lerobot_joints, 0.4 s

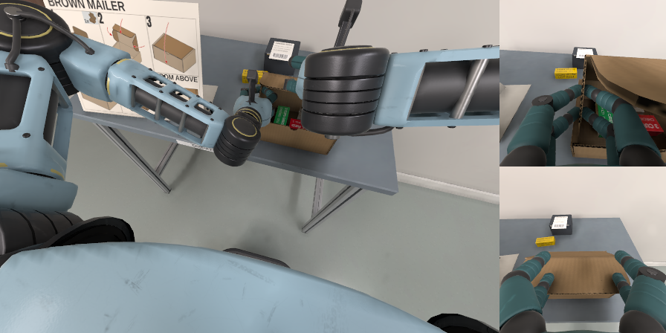R joints 113 26 -92 128 -127 97 12, 474 -34 1053, 86 -3 -51, -3 -100 0, 90, tips 18 -53 131, 19 53 131, -19 54 131, -19 -53 131. L joints 104 35 -117 132 -164 88 24, 516 89 946, 94 0 -34, 1 -100 4, 0, tips 19 6 130, 19 -6 130, -19 -9 129, -19 3 129. Torso joints 601. Base. Head 14 60. Camera 118 17 1285, 48 12 -87, 25 -97 0
{"right_j1.pos": 113.0, "right_j2.pos": 26.0, "right_j3.pos": -92.5, "right_j4.pos": 127.9, "right_j5.pos": -127.2, "right_j6.pos": 97.2, "right_j7.pos": 11.8, "right_grip.pos": 80, "right_thumb_x.pos": 18.5, "right_thumb_y.pos": -53.0, "right_thumb_z.pos": 131.2, "right_index_x.pos": 18.6, "right_index_y.pos": 52.8, "right_index_z.pos": 131.2, "right_middle_x.pos": -18.6, "right_middle_y.pos": 53.6, "right_middle_z.pos": 130.8, "right_ring_x.pos": -18.6, "right_ring_y.pos": -52.9, "right_ring_z.pos": 131.3, "left_j1.pos": 103.9, "left_j2.pos": 35.0, "left_j3.pos": -117.0, "left_j4.pos": 132.4, "left_j5.pos": -164.1, "left_j6.pos": 87.6, "left_j7.pos": 24.2, "left_grip.pos": 0, "left_thumb_x.pos": 18.7, "left_thumb_y.pos": 6.0, "left_thumb_z.pos": 129.9, "left_index_x.pos": 18.6, "left_index_y.pos": -6.1, "left_index_z.pos": 130.0, "left_middle_x.pos": -18.6, "left_middle_y.pos": -9.0, "left_middle_z.pos": 129.2, "left_ring_x.pos": -18.6, "left_ring_y.pos": 3.5, "left_ring_z.pos": 129.1, "t1.pos": 601.3, "forward.pos": 0.0, "left.pos": 0.0, "turn_left.pos": 0.0, "pan.pos": 14.4, "tilt.pos": 59.9}

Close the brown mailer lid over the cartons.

{"right_j1.pos": 106.6, "right_j2.pos": 38.5, "right_j3.pos": -77.1, "right_j4.pos": 113.4, "right_j5.pos": -103.3, "right_j6.pos": 78.2, "right_j7.pos": -18.1, "right_grip.pos": 80, "right_thumb_x.pos": 18.5, "right_thumb_y.pos": -53.2, "right_thumb_z.pos": 131.2, "right_index_x.pos": 18.6, "right_index_y.pos": 53.2, "right_index_z.pos": 131.4, "right_middle_x.pos": -18.6, "right_middle_y.pos": 52.6, "right_middle_z.pos": 131.3, "right_ring_x.pos": -18.6, "right_ring_y.pos": -53.0, "right_ring_z.pos": 131.7, "left_j1.pos": 104.0, "left_j2.pos": 35.1, "left_j3.pos": -116.9, "left_j4.pos": 132.5, "left_j5.pos": -163.9, "left_j6.pos": 87.6, "left_j7.pos": 24.1, "left_grip.pos": 0, "left_thumb_x.pos": 18.7, "left_thumb_y.pos": -17.2, "left_thumb_z.pos": 115.8, "left_index_x.pos": 18.6, "left_index_y.pos": 30.6, "left_index_z.pos": 98.2, "left_middle_x.pos": -18.6, "left_middle_y.pos": 24.0, "left_middle_z.pos": 105.4, "left_ring_x.pos": -18.6, "left_ring_y.pos": -26.9, "left_ring_z.pos": 106.7, "t1.pos": 601.0, "forward.pos": -0.1, "left.pos": -0.2, "turn_left.pos": 0.0, "pan.pos": 14.3, "tilt.pos": 59.9}
